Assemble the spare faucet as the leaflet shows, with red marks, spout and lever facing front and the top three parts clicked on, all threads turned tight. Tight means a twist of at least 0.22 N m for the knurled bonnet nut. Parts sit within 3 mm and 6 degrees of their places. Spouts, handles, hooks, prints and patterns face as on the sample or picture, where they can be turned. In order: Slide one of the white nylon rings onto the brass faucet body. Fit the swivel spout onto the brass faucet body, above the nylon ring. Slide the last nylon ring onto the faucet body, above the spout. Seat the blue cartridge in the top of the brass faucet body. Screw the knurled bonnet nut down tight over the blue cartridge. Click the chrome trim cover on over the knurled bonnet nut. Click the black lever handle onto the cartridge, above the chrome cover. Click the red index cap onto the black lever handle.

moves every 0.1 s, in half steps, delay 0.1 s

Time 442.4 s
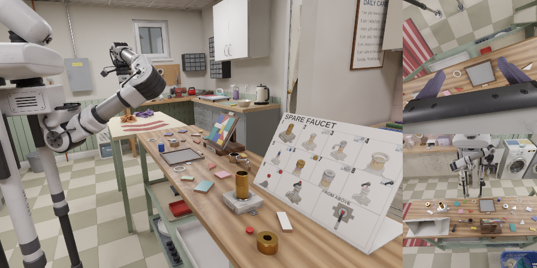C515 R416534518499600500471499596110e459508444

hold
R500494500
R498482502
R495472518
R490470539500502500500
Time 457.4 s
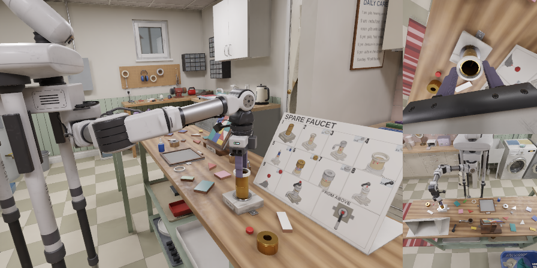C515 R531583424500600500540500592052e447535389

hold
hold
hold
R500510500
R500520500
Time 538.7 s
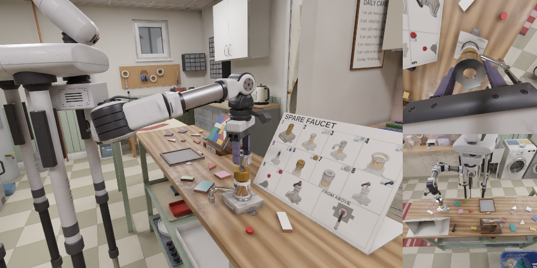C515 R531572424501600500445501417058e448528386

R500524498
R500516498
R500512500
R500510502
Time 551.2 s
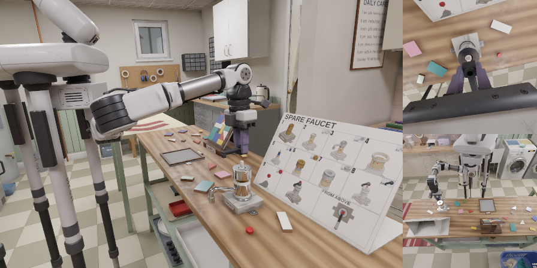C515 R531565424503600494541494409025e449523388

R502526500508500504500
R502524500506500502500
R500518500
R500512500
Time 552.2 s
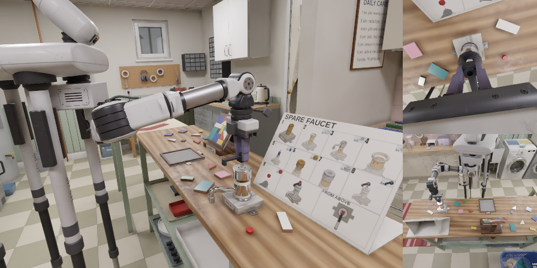C515 R532571424501600499541499409025e449528387

R500504498
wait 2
R502504500
hold
R502504502
hold
R500504502
R498504502
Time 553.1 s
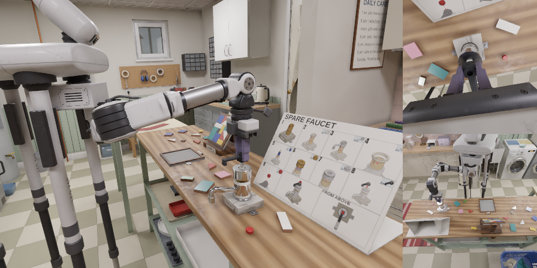C515 R532571424500600499541499409025e449527387

R498504500
R498504498
hold
R500504496
R500506498
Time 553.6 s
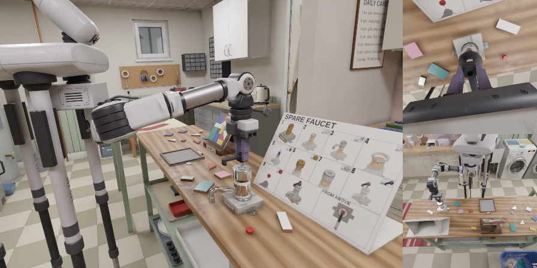C515 R532571424501600499541499409025e449528387

R500508500
R500508500
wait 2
R500506500
R500504500
R502504498
R502504496
hold
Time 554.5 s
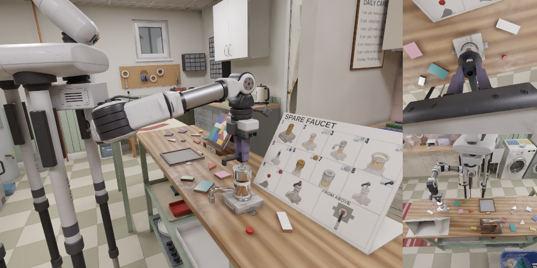C515 R532571424501600499541499409025e449528387

R502504498
R504504500
R504504502
R502504504
R500504504
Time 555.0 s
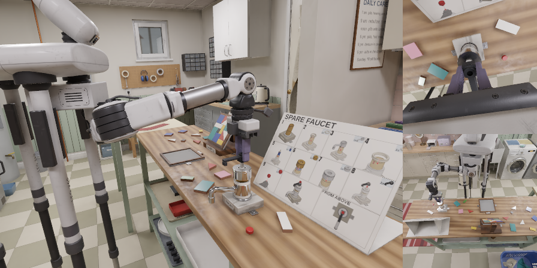C515 R532571424500600499541499409025e450527387

R498504504
R496504502
hold
R496504500
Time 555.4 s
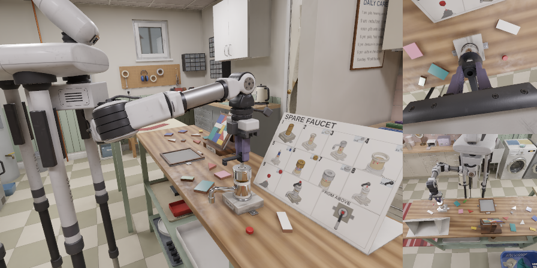C515 R532571425501600499541499409025e449527387

R496504498
R496504496
R498504494
hold
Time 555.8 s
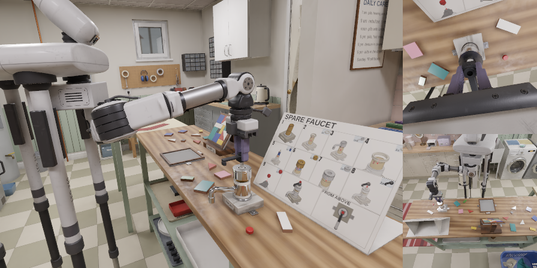C515 R531571424501600499541499409025e449527387

R502504496
R504502496
R502502500
R502504502
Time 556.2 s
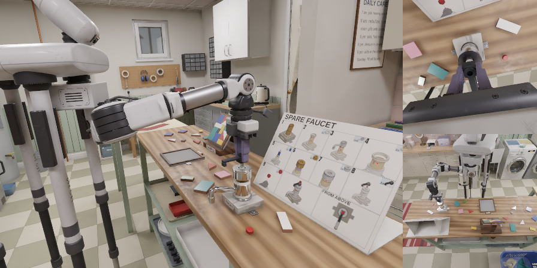C515 R531571424500600499541499409025e449528387

hold
hold
hold
R500506500
R500512500
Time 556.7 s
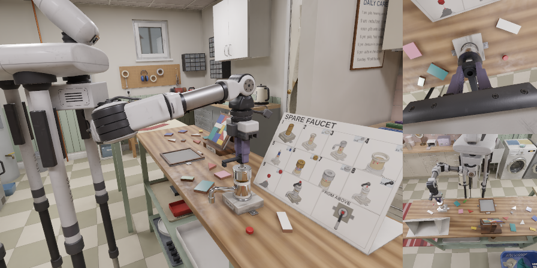C515 R532572424500600499541499409025e449528387

R500518500
R500518500
R502520500
R502526500
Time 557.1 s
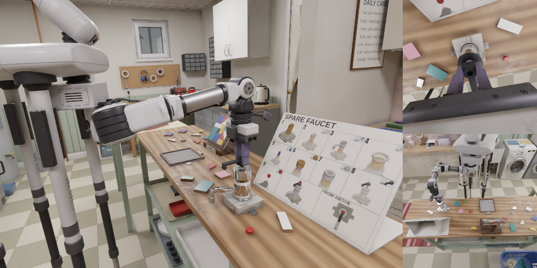C515 R531574424501600499541499409025e449529386

R502532500
R502536500
hold
R502534500
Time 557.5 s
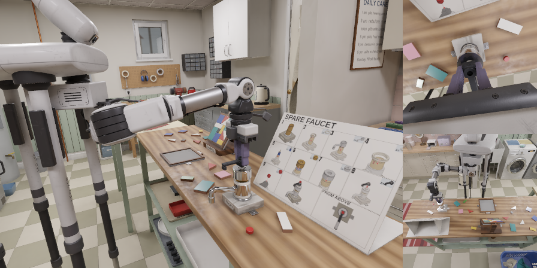C515 R531574424501600499541499409025e449529386

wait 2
R502528500
R502522500
R502516500
R502508500
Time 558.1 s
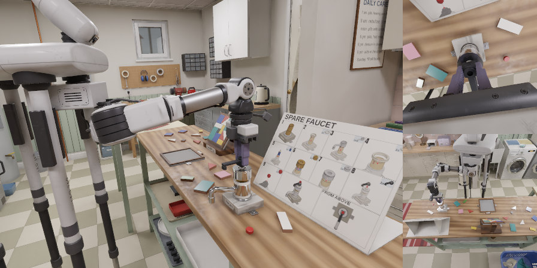C515 R531574424501600499541499409025e449529386

R502502500
R502496500
hold
hold
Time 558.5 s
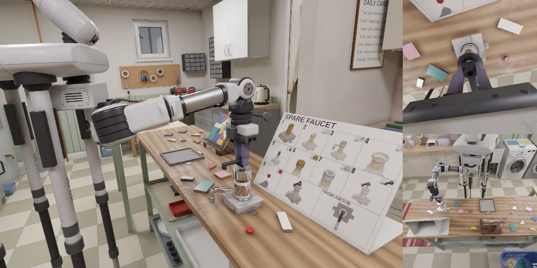C515 R531574424501600499541499409025e449529386

R502496500500500500521
hold
hold
hold
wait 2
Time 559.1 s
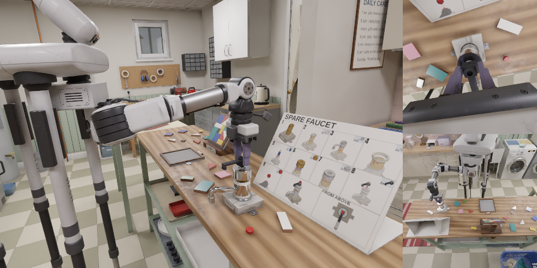C515 R532574424501600499541499409046e449529386

R500494500
R500482500
R500466494
R499452480
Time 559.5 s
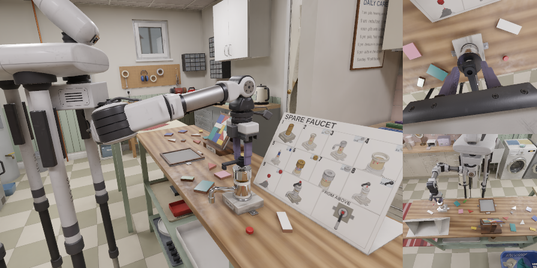C515 R532572424501600499541499409046e449528387

R495458456500500502494
R494480428500498502500
R494514408
R494542402500496500500
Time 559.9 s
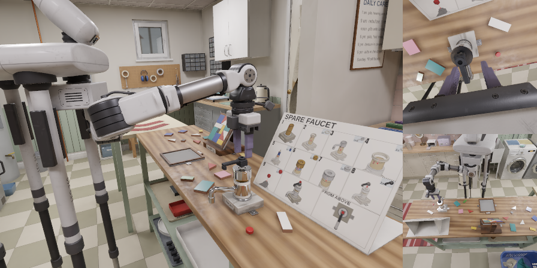C515 R531565416500600499541499409046e447525386

R495566410
R495580418
R496590428500498500500
R496598440
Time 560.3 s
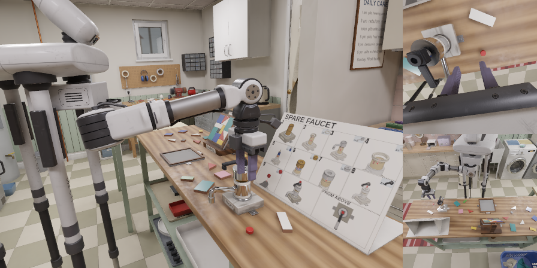C515 R530578396500600500543500410040e440534381

R497600456
R498594472
R499576484
R500552492
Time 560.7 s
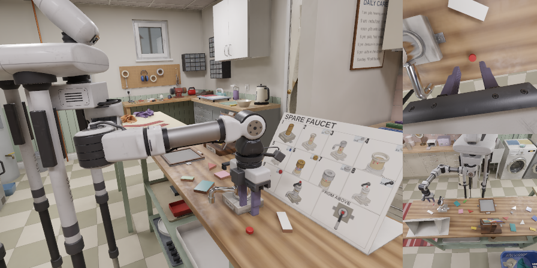C515 R530598388499600500544500410040e439544380

R500528498
R500512500
hold
hold
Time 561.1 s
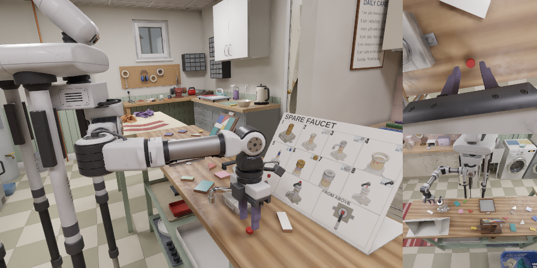C515 R530603387500600499544500410040e439545380

R502510500502498500500
R502522498
R502530498
R502526500
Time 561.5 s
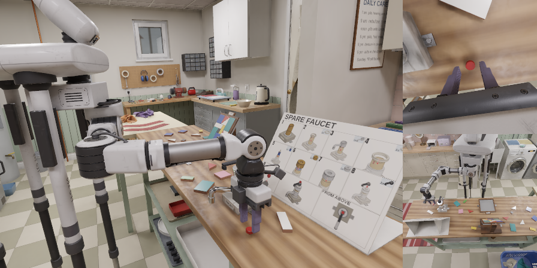C515 R530607387500600500545500411040e439547380

R500516502
R500506500
hold
R500500500500500498500
hold
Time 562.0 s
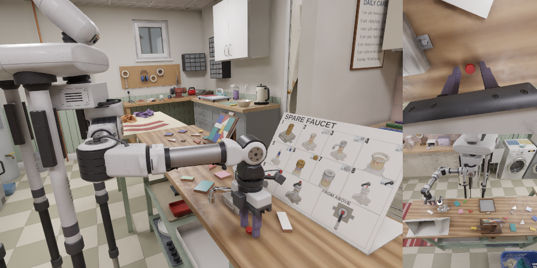C515 R530609387500600500545500411040e439548380

hold
hold
R500500500500500500460
hold
hold
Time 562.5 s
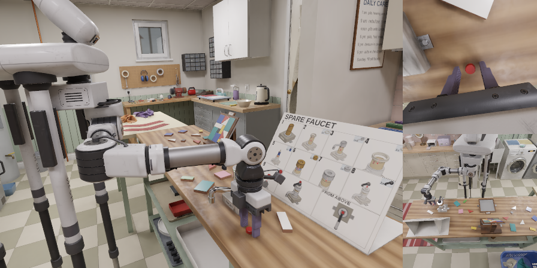C515 R530609387500600500545500411040e438548379

hold
hold
hold
R500494500
R500482500
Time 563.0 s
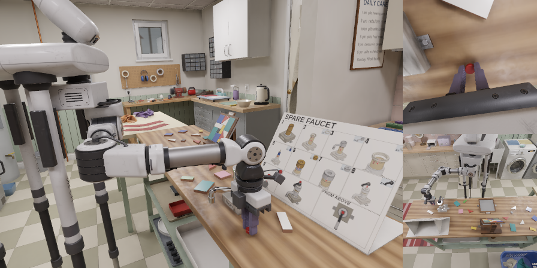C515 R530609387500600500545500411019e438548379

R500462500e500490500
R500438504
R501418512
R501402524
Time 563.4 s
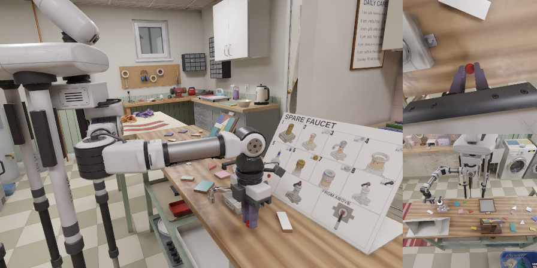C515 R530602387501600500545500411019e438546379

R502396538
R501396548
R502402560
R504410570
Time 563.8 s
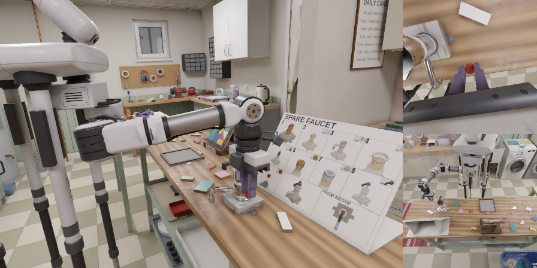C515 R530582394501600500545500411019e440536381

R505420580
R505428586
R503444590
R505464588
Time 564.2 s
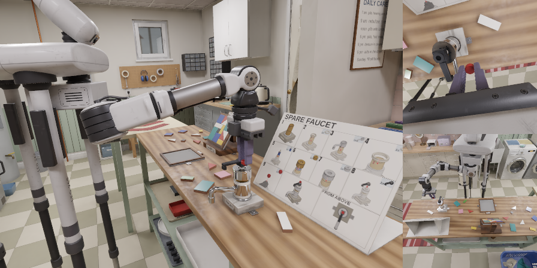C515 R531563412501600500545500410019e446524386

R504488570
R503506542
R501514518
hold
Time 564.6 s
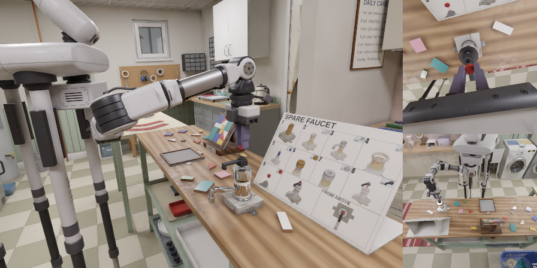C515 R532561423501600500545500411019e449523388

R500504502
hold
hold
R500510500
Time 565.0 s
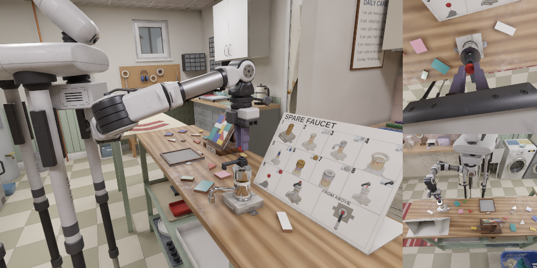C515 R531562424501600501545500411019e449524388

R500520500
R500526500
R500524500
R500518500
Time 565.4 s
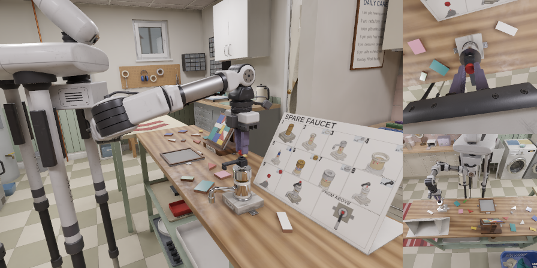C515 R532566424501600501545500411019e449525387

R500514500
hold
hold
hold
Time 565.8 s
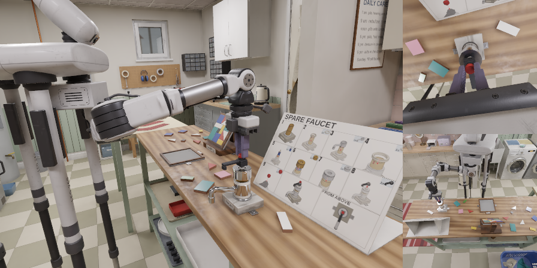C515 R531568424501600501545500411019e449526387

R500506500
R500512500
R500518500
R502526500
R502532500
R500536500
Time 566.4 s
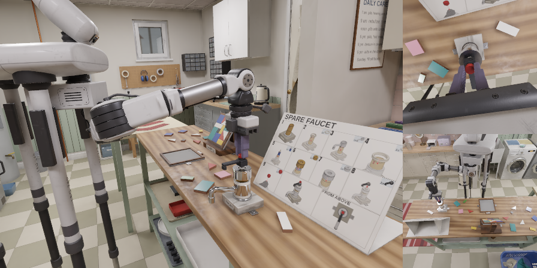C515 R532568424502600500545500411019e449527387

hold
R500532500
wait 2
R500522500
R500512500
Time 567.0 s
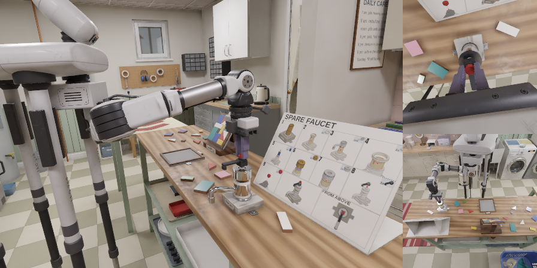C515 R532569424502600500545499410019e449527387

R500504500
R500496500
R500494500
hold
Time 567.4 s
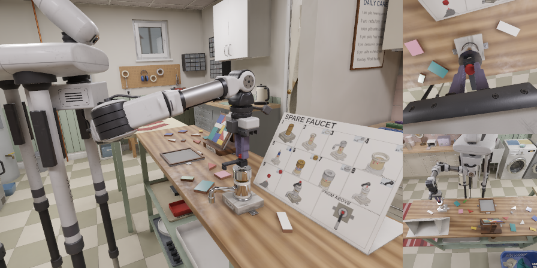C515 R532569424501600501545500411019e449527387

hold
R500494500500500500521
hold
hold
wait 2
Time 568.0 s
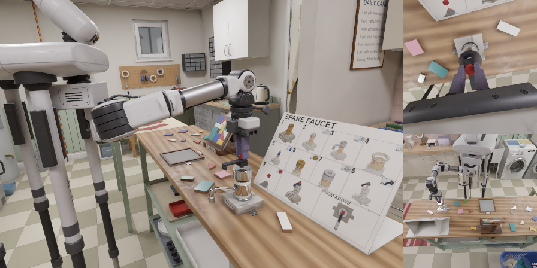C515 R532569424501600501545500410026e449527387

hold
hold
hold
R498494500
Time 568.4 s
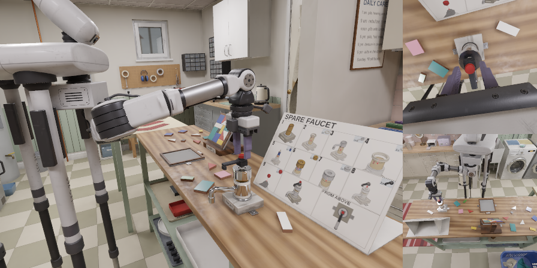C515 R532568424501600501545500411040e449526387

R498482500
R492462496
R477440489
R459426482
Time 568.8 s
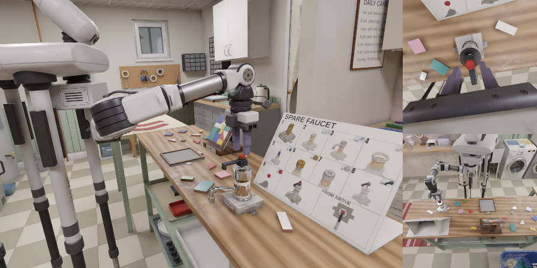C515 R531563424501600501545500411040e449525387

R446424475
R451438479
R467454486
R486474495
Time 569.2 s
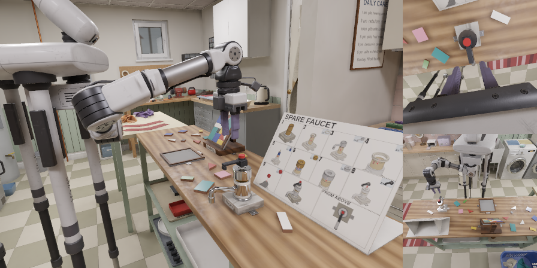C515 R521549419501600501545500411040e440518386

R496488498
hold
hold
hold
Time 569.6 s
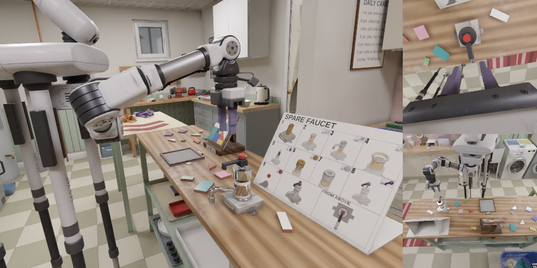C515 R520547419501600501545500411040e439517386

hold
hold
hold
hold
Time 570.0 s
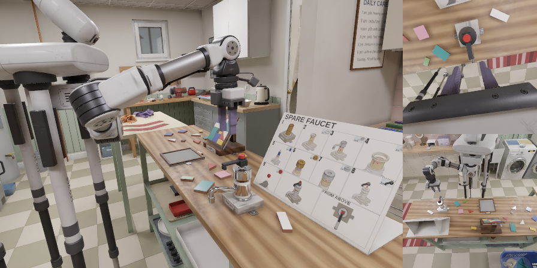C515 R520547419501600501545500411040e439517386

hold
hold
hold
hold
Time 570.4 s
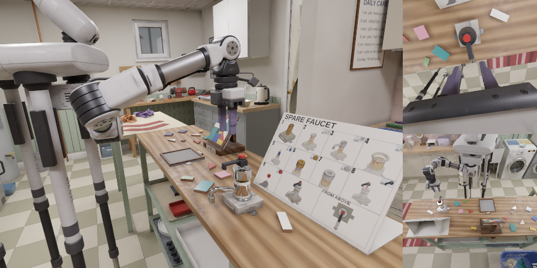C515 R520547419501600501545500411040e439517386

done
